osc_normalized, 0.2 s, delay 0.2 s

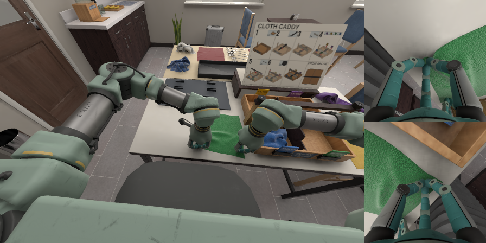R 362 -233 18, 1 1 -100, -100 4 0, 0, tips 0 -6 148, 5 3 149, -5 3 149. L 368 -43 14, 0 0 -100, 100 2 0, 2, tips 0 11 144, 7 -6 143, -7 -2 142. Base. Head 5 52. Camera 100 5 530, 61 5 -79, 9 -100 0

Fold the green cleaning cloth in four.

[0.000, 0.000, 0.000, 0.000, 0.000, 0.000, 0.48, 0.000, 0.000, 0.000, 0.000, 0.000, 0.000, 0.000, 0.000, 0.000, -0.017, 0.014, 0.010, 0.000, 0.000, 0.000, 0.94, 0.000, 0.000, 0.000, 0.000, 0.000, 0.000, 0.000, 0.000, 0.000, 0.000, 0.000, 0.000, 0.000, 0.000]
